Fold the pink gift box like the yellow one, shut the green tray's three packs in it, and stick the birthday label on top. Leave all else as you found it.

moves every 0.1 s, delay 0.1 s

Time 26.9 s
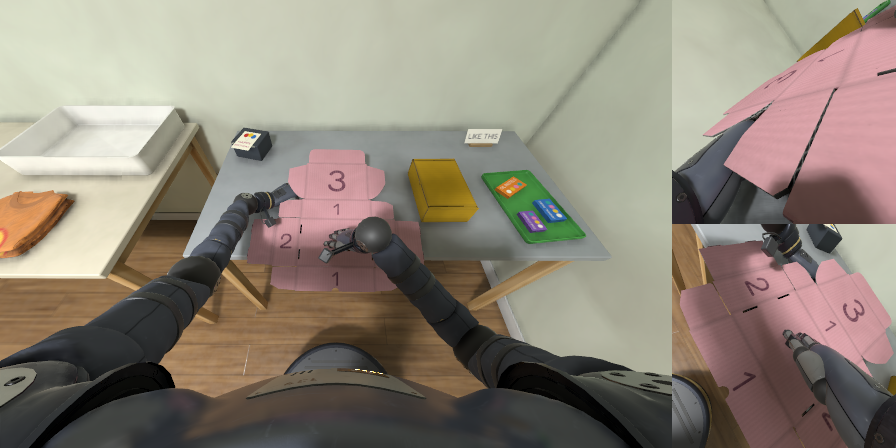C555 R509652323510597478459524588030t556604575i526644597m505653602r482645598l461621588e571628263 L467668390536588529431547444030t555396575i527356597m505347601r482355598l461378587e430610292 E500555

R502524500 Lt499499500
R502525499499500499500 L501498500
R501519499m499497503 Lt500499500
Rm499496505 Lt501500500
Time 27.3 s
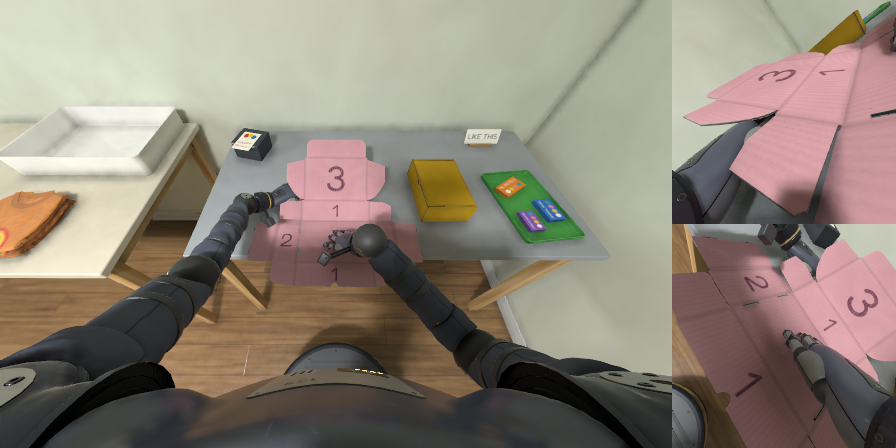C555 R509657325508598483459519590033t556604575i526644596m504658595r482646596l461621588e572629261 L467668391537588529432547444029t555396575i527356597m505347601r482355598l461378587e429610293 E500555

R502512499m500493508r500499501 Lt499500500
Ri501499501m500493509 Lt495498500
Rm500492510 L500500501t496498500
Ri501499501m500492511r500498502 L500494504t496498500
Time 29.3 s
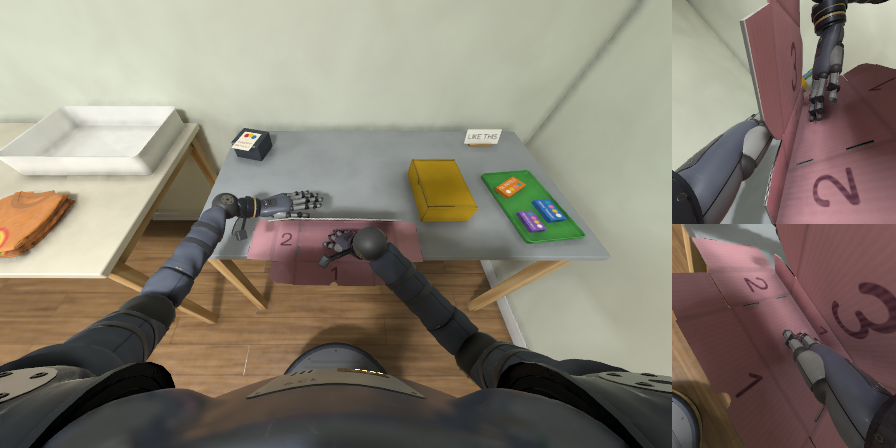C555 R509657326507599485459516590031t556604575i527643597m504656598r482644598l460621588e573629260 L469654358545588514416547473028t554395574i527356597m505347601r482355598l461378586e409616272 E500555

Rm501482518r500500499 L500517484
L500509494t507503501
Rm501481519 L501500505t509504502
Rm500479519 L501490519
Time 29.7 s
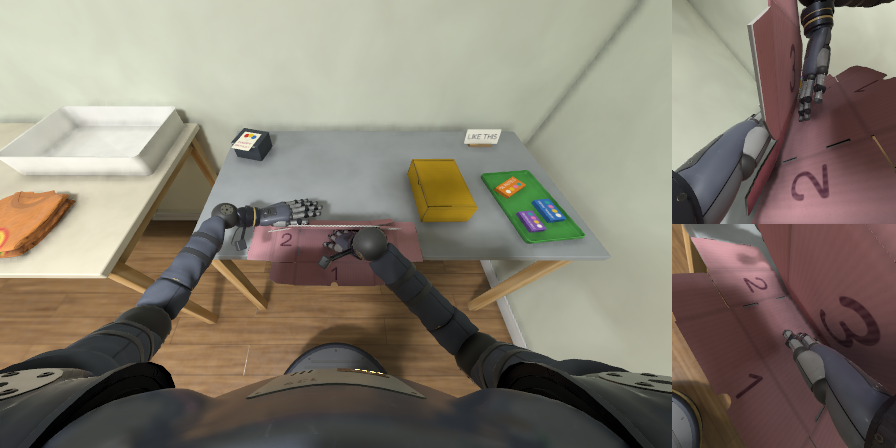C555 R509657326507599485459516590031t556604575i527643597m504656599r482644598l460621588e573629260 L469655356545588513416547472027t552394573i527356597m505347601r482355598l461378586e408617270 E500555

Rm501479520r500501500 L501483532t507504502l499499499
Rm501478520 L500484542t507504502
L500490546l500499498
Rm501478520 L501499546t503502501l500498497
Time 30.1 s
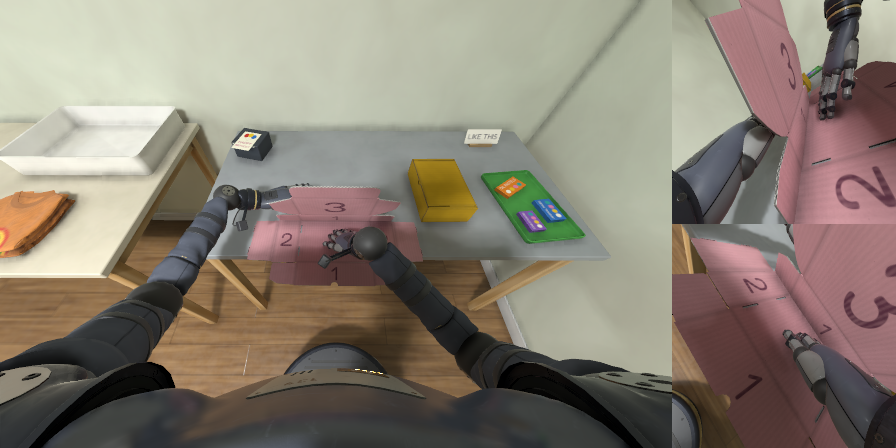C555 R509657326507599486459516590031t556604575i527643597m504655600r482645597l460621587e573629260 L469649371545588514416547473032t560398575i527356597m505347601r482355598l460377586e415611285 E500555

L501505544501499500500t502501500
Rm501477520 L500509532500495500500t499499500l499498498
R503510495 L498511520500491501500t496498499
R503496495m500477520 L496513514500489501500t495497499
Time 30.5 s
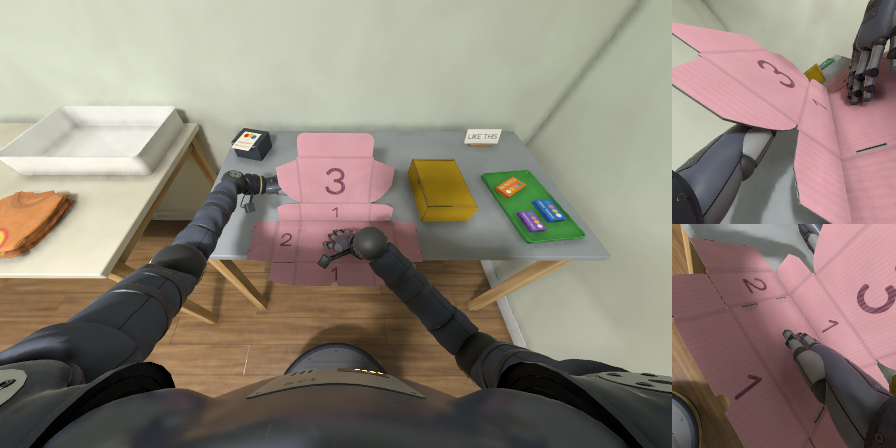C555 R509657326507599486459516590031t556604575i527643597m505654601r482645598l460621587e573629260 L469652384544588516418547468032t560398575i527356597m505347601r482355598l460377585e424604296 E500555

R503481496491498497500m500477520 L493511513501490500500t498499499l500499499
R506480504495492499500 L477508510500494500500t498499500
R509485513500486502500m500487509 L459505505t501500500
R510488519503483504500m500510493 L449502501t499499500
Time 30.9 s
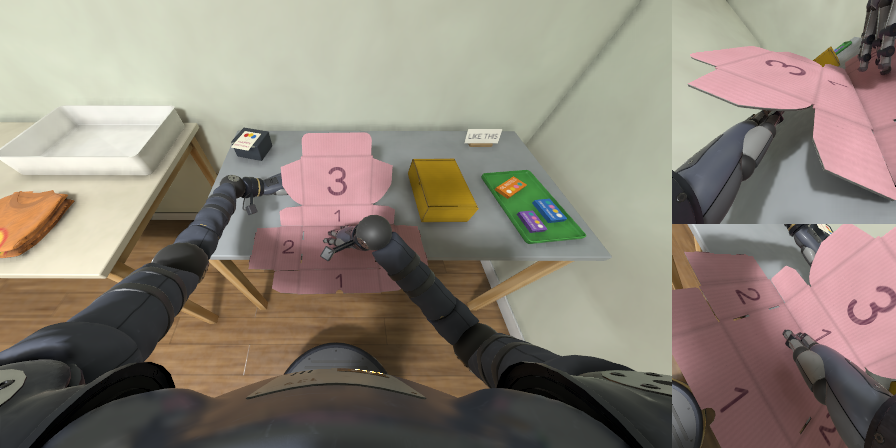C555 R511649327509598483450519584019t556604575i527643597m505631621r482645598l460621587e574626265 L459656388542588520421547461030t557397574i527356597m505347601r482355598l460376584e423602297 E500555

R510488519504482504500m500517487 L448502498
R510488519505482504500m499517486 L449499495500499500500
R509489518505483505500m499510491 L452497492500498501500
R508491515504486504500m500507492 L460496489499496501500
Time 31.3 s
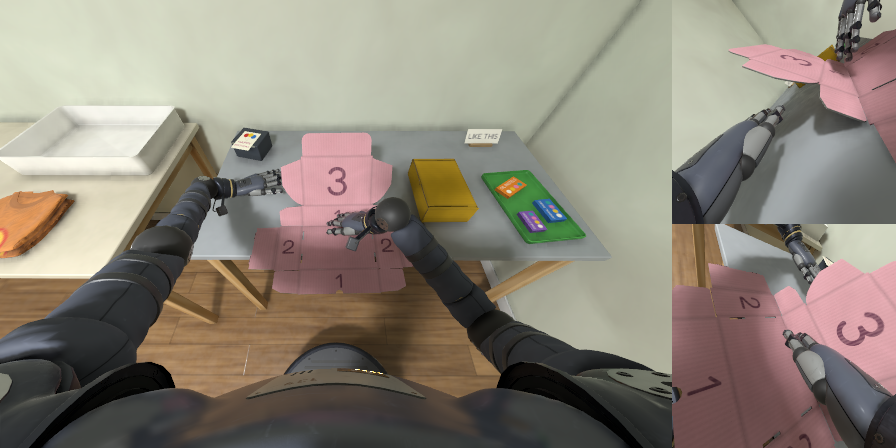C555 R515645336506600492428510569028t556604575i527643597m504649607r482645598l460621587e582622270 L437655386542588521422547460029t556396574i527356597m505347601r482355598l460376584e416595300 E500555

R506493512504488503500 L469495487499494501500e469519468
R505494511503490503500 L474495486498492502500e469520464
R505494510503491503500m500501499 L478492482498492502500
R505494509503492503500 L481488476498491502500
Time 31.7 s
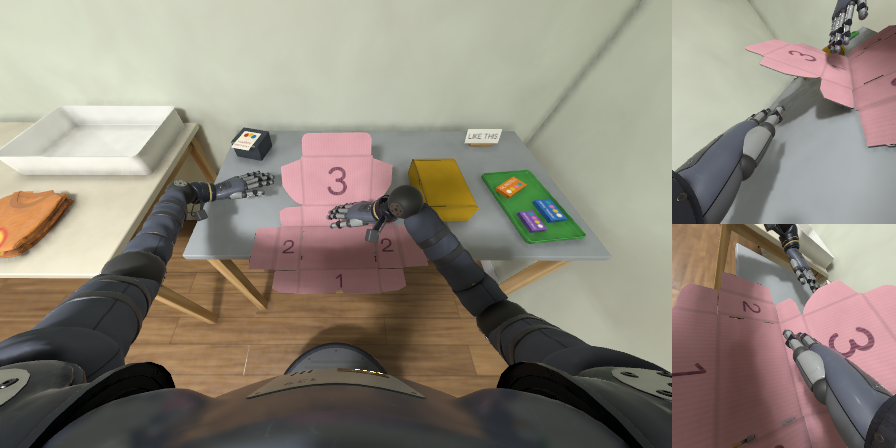C555 R517642341502600498418503557030t556604575i527643597m505653602r482645598l460622587e586619274 L425653380537590523425544450029t556396574i527356597m505347601r482355598l460376584e404603286 E500555

R505495508502493502500 L484486470498490502500
R503497504501495501500 L494482465499489501500
L505481461499488501500
L515480459498488502500
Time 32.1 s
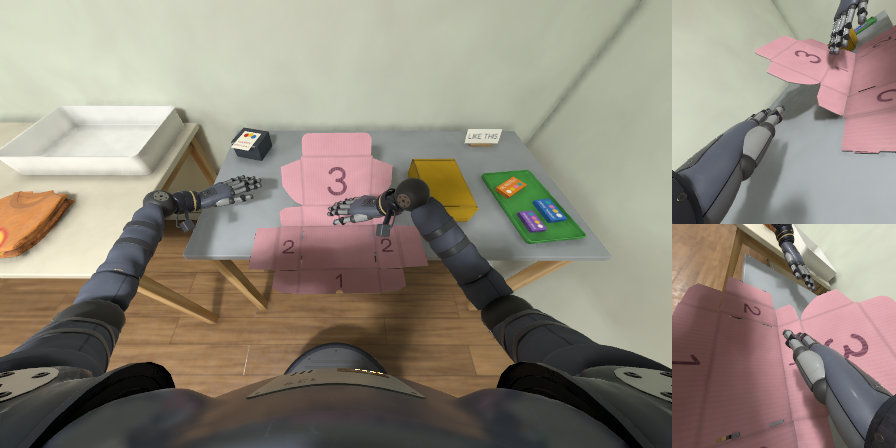C555 R518640343500600500414500550030t556604575i527643597m505653602r482645598l460622587e587618275 L422646366530592527433540437029t556396574i527356597m505347601r482355598l460376584e390607262 E500555

L523479458497488502500
L528479459497488502500
L531480460497488502500
L534481462498487501500e495498472
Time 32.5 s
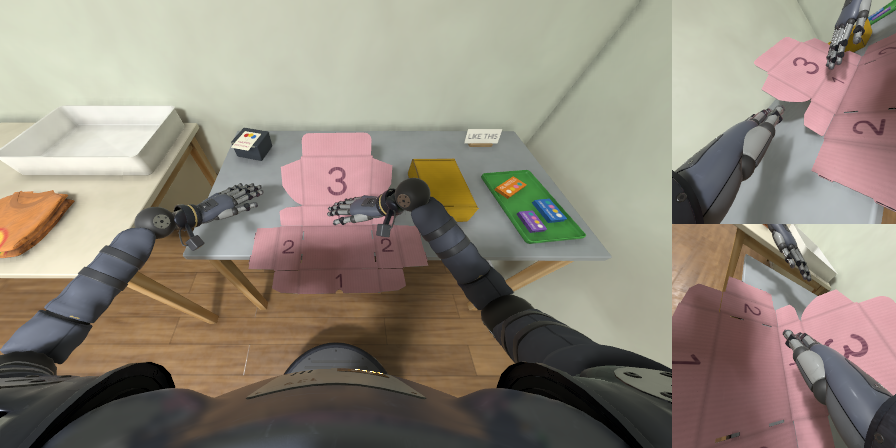C555 R518640343500600500414500551030t556604575i527643597m505653602r482645598l460622587e587618275 L432638348521594528444535424029t556396574i527356597m505347601r482355598l460376584e379599244 E500555

L535482463498487501500e511516473
L530484469498488502500
L522487477498491502500
L513493487499494501500
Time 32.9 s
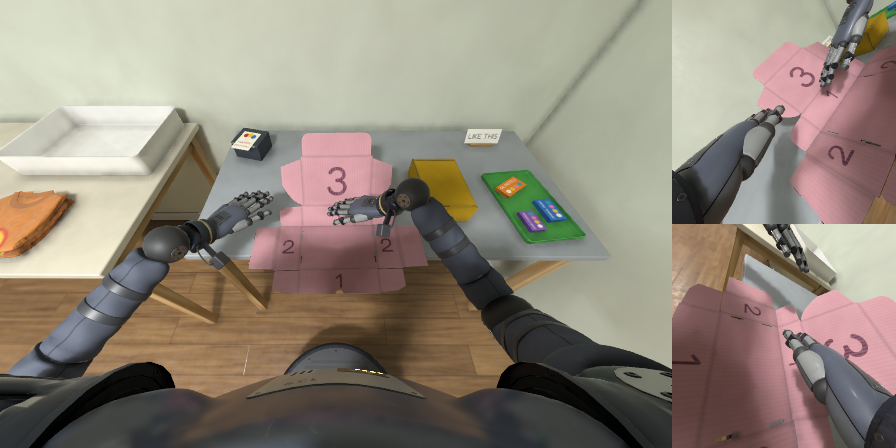C555 R518640343500600500414500551030t556604575i527643597m505653602r482645598l460622587e587618276 L444631335514595528457532415029t556396574i527356597m505347601r482355598l460376584e385607235 E500555

hold
L500500499
hold
hold
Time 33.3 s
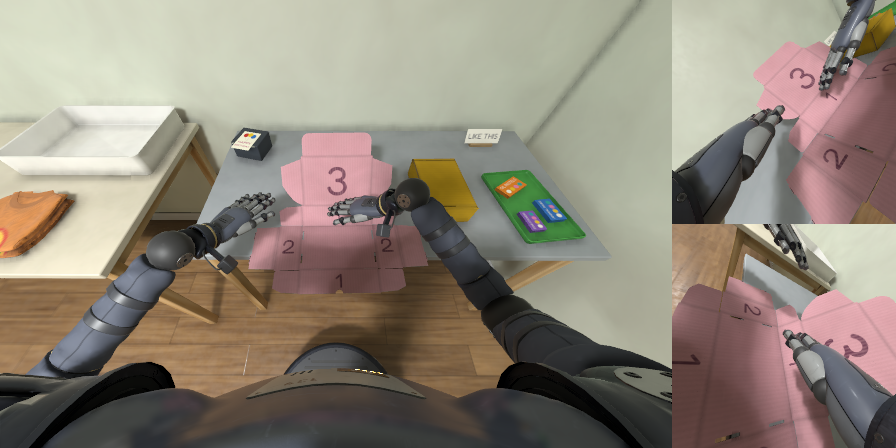C555 R518640343500600500414500551030t556604575i527643597m505653602r482645598l460622587e587618275 L445630334513595528459531414029t556396574i527356597m505347601r482355598l460376584e387609234 E500555

Lt505504502i499503503m500501501
Lt520524515i498510511m499509509r500503503
Lt519553533i496524521m499522517r502514512l503504505
Lt494580545i495533523m499532519r503520516l506508509
Lt449592537m500536515r504525517l509514514
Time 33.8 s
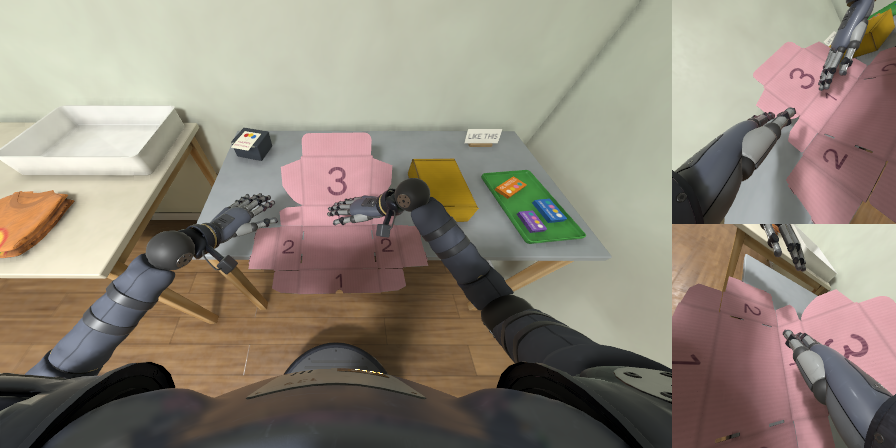C555 R518640343500600500414500551030t556604575i527643597m505653602r482645598l460622587e587618275 L445630334513595528459531414047t576428596i524371612m504361614r483363605l461378586e386608234 E500555

Lt443569519i498516508m500526508r503518510l509515513
Lt461538503i499506503m500515503r502515507l506511509
Lt487516497r501512504l503507505
Lt492506498
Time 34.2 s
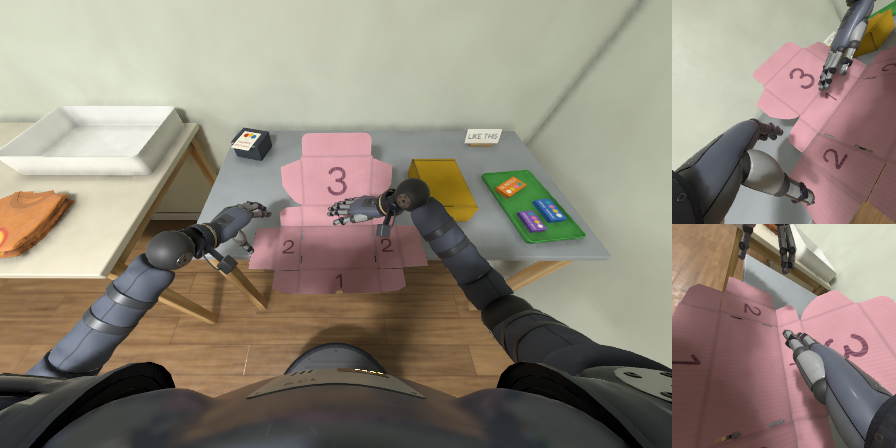C555 R518640343500600500414500551030t556604575i527643597m505653602r482645598l460622587e587618275 L445630334513595528459531414096t522508624i521393624m504393625r487387619l471393601e386608234 E500555

hold
Rl500501498
Rt510492504i499496506m500498503r500499500
Rt523468520i497484516m500489510r501495505l501500500
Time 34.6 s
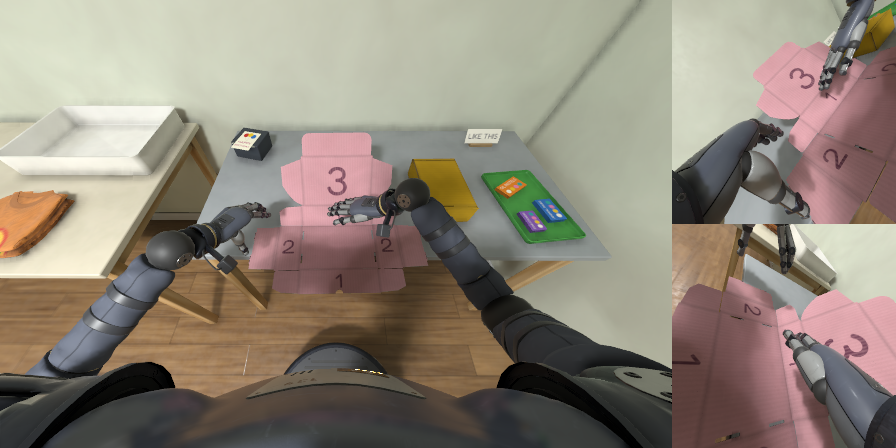C555 R518640343500600500414500551030t556604575i527643597m505653602r482645598l460621588e587618275 L445630334513595528459531414096t515512623i521394624m504394625r487393621l472395602e386608234 E500555

Rt515438538i496474522m499475518r502487512l503497504
Rt481414545i495468521m499461519r504471520l507493508
Rt442412532i497477513m500466512r504475516l510486512
Rt448444515i498487506m500477506r503484509
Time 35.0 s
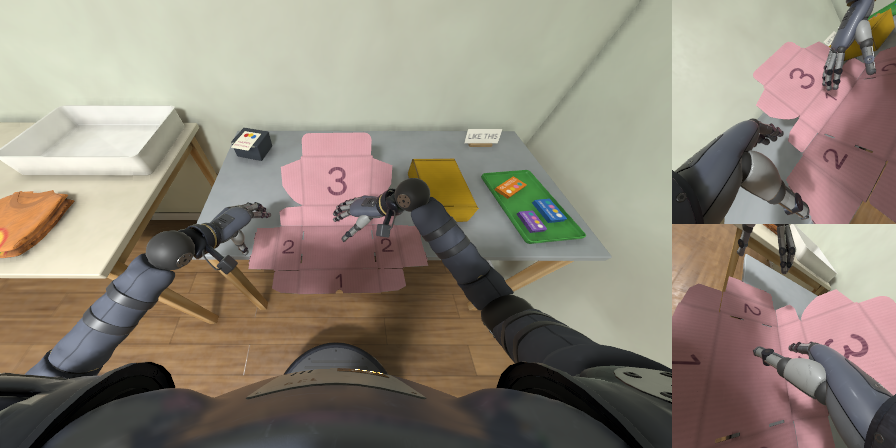C555 R518640343500600500414500551070t564534618i522614621m504622622r485625614l465616594e587618275 L445630334513595528459531414096t515512623i521394624m504394625r487393621l472395602e386608234 E500555

Rt464470500r501487505l504492506
Rt487488497
Rt493493498m500499500
Rl501500500
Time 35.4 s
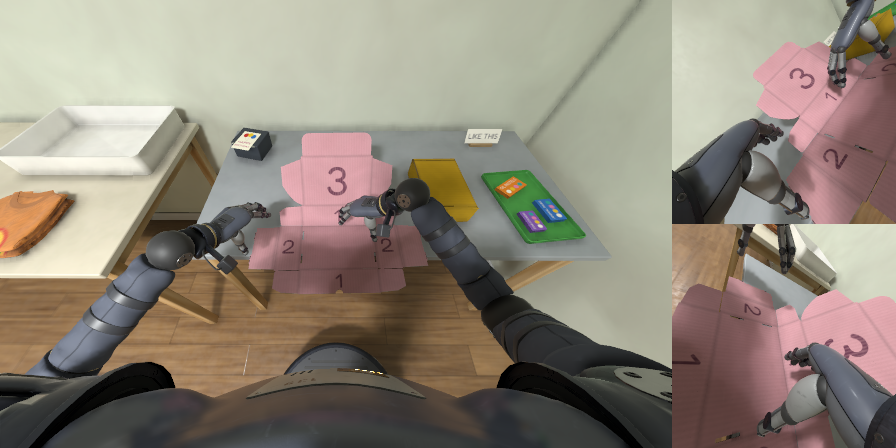C555 R518640343500600500414500551096t517490624i521606624m504606626r487608621l471605602e587618275 L445630334513595528459531414096t515512623i521394624m504394625r487393621l472395602e386608234 E500555

hold
hold
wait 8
R497505500t500502501i500495502m500499500r500498500l500499501 L507500491501503499500t500495501i500504501m500502500r500502500l500501501
R494509500500499500500t500510502i500486502m500490500r500490500l501493504 L514501481503506497500t500486501i500514501m500511500r500511500l501507504
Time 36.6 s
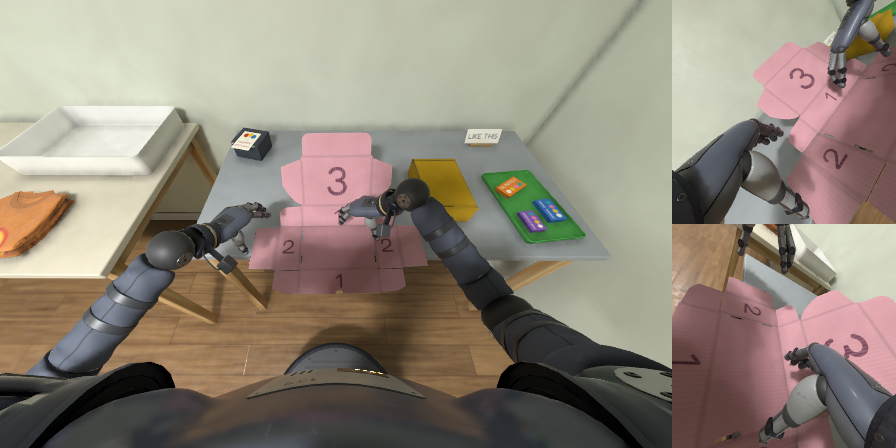C555 R518640343500600500414500551096t515487623i521606624m504606625r487607622l472604602e587618275 L446630333513595528459531414096t515512623i521394624m504394625r487393621l472395602e386608233 E500555

R493510500t500512501i500485501m500488500r500488500l501491504 L520504471505509496500t500485501i500515501m500513500r500513500l501509505
R493510500t500514501i500489500m500488500r500488500l501491505 L525506465506511495500t500487500i500512500m500513500r500512500l501509504
R493511499500499500500t500509500i500492499m500488500r500488500l500489504 L529507463507512494500t500488500i500512500m500512500r500513500l500510504
R493511500i500490500m500488500r500488500l500488502 L530509464507512494500t500494500i500510500m500512500r500513500l500508503
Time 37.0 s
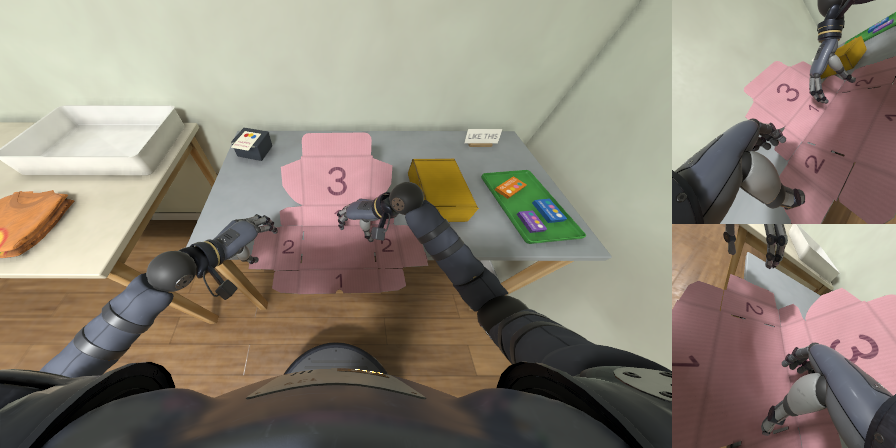C555 R515645343500600500413500550076t515501627i521590626m504593625r487593622l473594608e584619275 L456632321524591533450540424071t515495624i521410625m504408625r487407621l473405607e385605221 E500555

R493511500500499500500t500503498i500496500m500489500r500489500l500492501 L531512467507512494500t500494500i500505500m500506500r500506500l500510502
R493510500t500509499i500495500m500495500r500495500l500495500 L532514469507512494500t500496500i500503500m500505500r500505500
R493510500500499500500t500502500i500498500m500499500r500497500 L533518472506512494500t500497500m500500501l500505500
R494511500t500511500i500491499m500497499 L534521476506512494500t500489499i500507500m500503500
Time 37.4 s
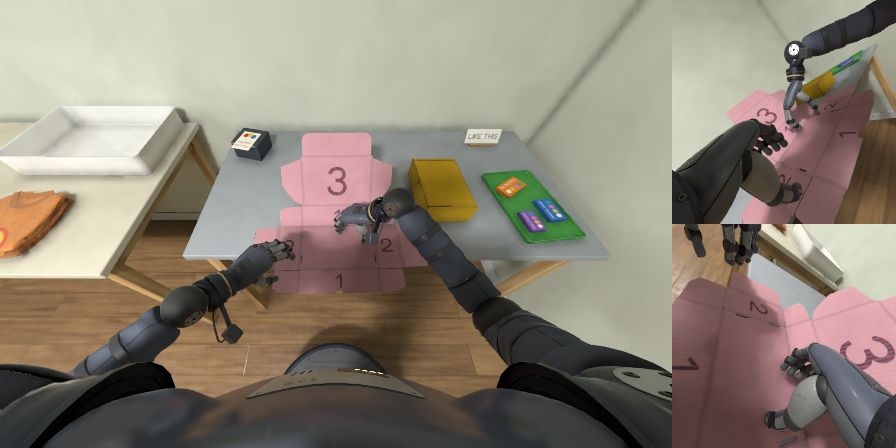C555 R512649343500600500413500549059t515509624i521583625m504582625r487582622l473583609e582620275 L470637307537585537441553438055t515488624i521418625m504417625r487417621l473416610e384602217 E500555

R496512500t500504500i500498500m500498500 L534525481506511495500t500498500i500502500m500501500
R499514500t500511500i500496500m500497500 L534529486505509496500t500490499i500505499m500505499
R500514500t500499500i500503500m500500501 L534532494503505497500t500504500i500497500m500501500
R501514500t500499500 L531531501t500504500
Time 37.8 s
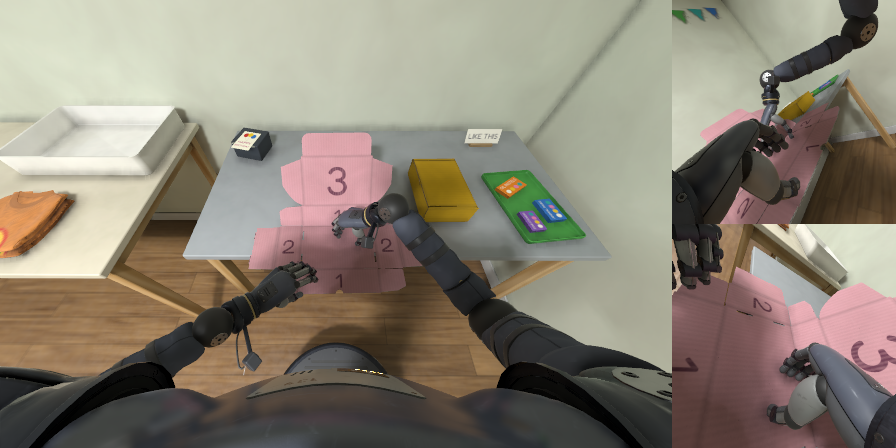C555 R511654343500600500412500548050t515515624i521578625m504580625r487581622l472583609e581621274 L483647300547580538437561451047t515482624i521423625m504419625r488419621l473417609e385605222 E500555

R501515500t500498500 L522520515
Ri500503500m500502500 L512506527499499500500
Rm500503500 L505492524498495501500
Ri501504501m500504501 L501481515497489503500
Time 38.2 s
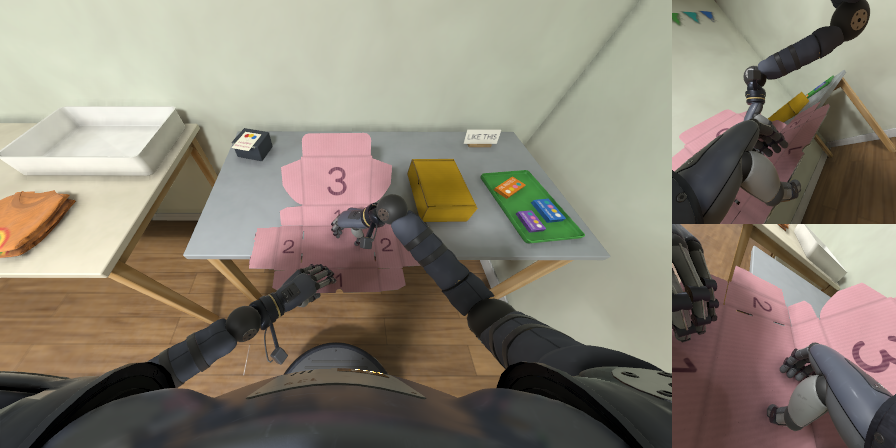C555 R510654345500600500412500548050t515513624i521578625m504578625r487581622l472583609e581621275 L493655306549579538438562452052t516487624i521420625m504420625r488419621l473417609e393614229 E500555

L500474513496485504500t497495500
Ri501505501m500504501 L499472517495484505500t496493500
Ri501505501 L498473524494483506500t496491500
R502515498i501505501 L497476529493482506500t497489500e566519495
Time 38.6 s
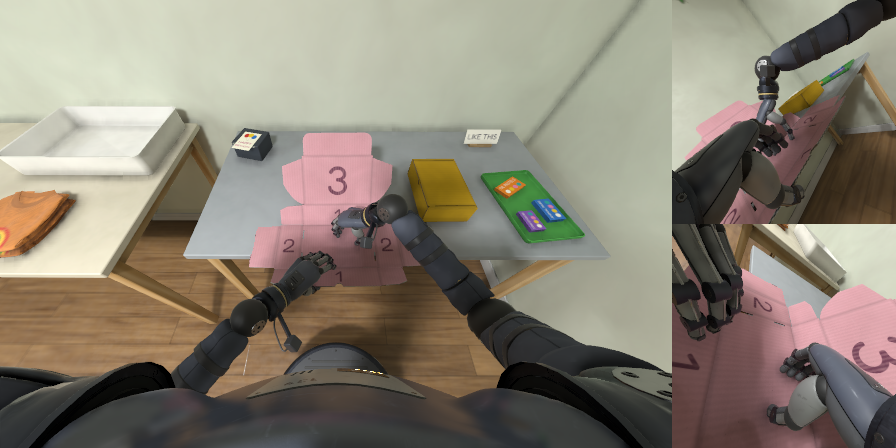C555 R510654345500600501412499548051t515514624i521579625m504580625r487581622l472583609e581621275 L493645312535584541446554436058t516493624i521420625m504420625r488419621l473417609e420625213 E500555

L496483534493482505500t497488500e554517514
Rt499499501i501506501 L496489537493483504500t498488500e540514527
L496497537493484504500t497488500e529512533
Rm499501501 L496504535494484504500t498488500e520508534
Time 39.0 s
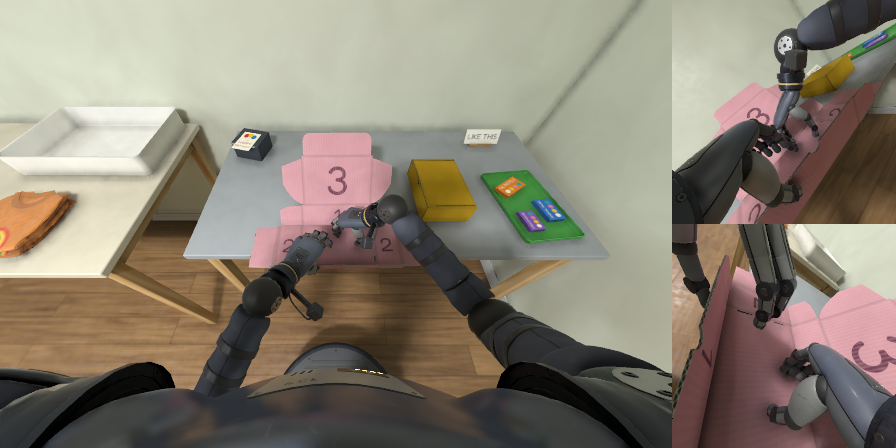C555 R510654345499600501413499548052t515514624i521579626m504582625r487581622l472583609e581621275 L491639325520590539461543419055t515489624i521420625m504420625r487419621l473417609e438631222 E500555

Ri502506500 L496508530496486502500e512505527
Rm499500500 L496510525498488501500e508503519
Rt499498500 L496509518499491501500e504501512
Rm500500501 L497506511t498491499e498500508
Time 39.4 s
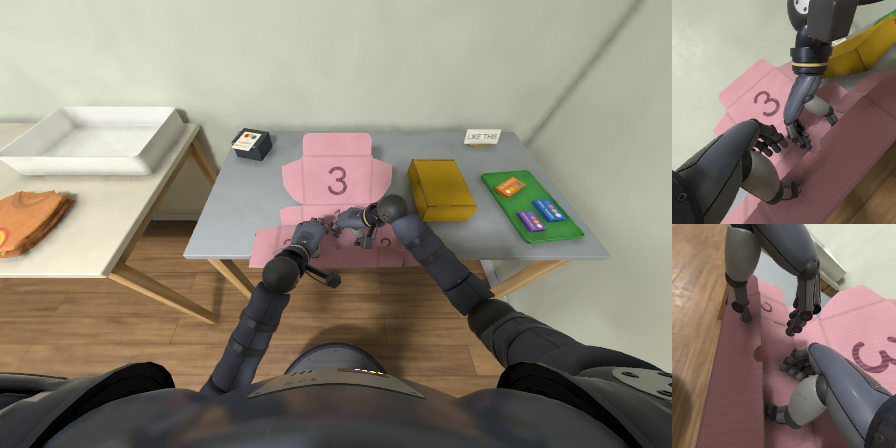C555 R510654345500600501412500548054t515514625i522583626m503582625r487581622l472583609e581621275 L490642335510593536476538411051t515486625i521420625m504420625r488419621l473417609e443633231 E500555

Rt500499500i500502500m501500500 L499499499500502500500e480499506
Rt501505500i499498500m501498500 L498491489501508500500e463498507
Rt501508500i499496500 L491478488499509500500t500494499e462496513
L482469492496507501500t500497499
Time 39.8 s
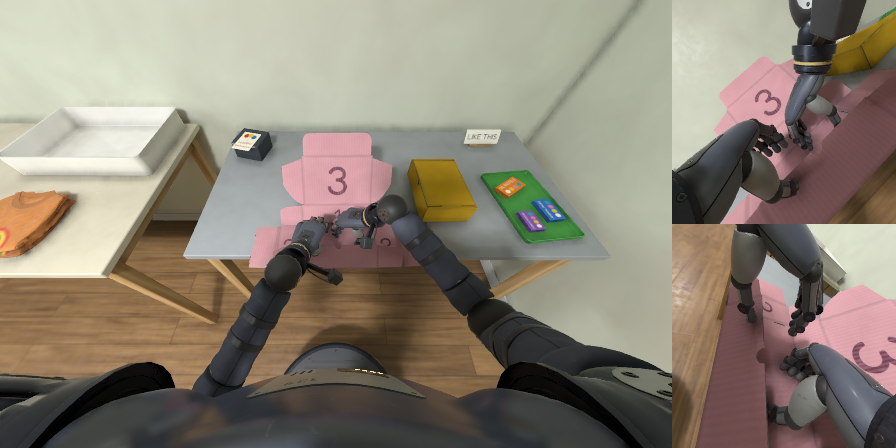C555 R510654345500600501412500548054t515513624i522582625m504581625r487581622l472583609e581621275 L490640332512593536471538412046t514481624i521420625m504420625r488419621l473417609e431632234 E500555

R503513499m500498500 L470474503493505503500t500500499
R503511499t501507500 L460486512491504504500t501504500
Rt501505500 L456492516490504504500t501507501
R502511500500500500500t501504500i499496500 L456493516490504504500t501506501
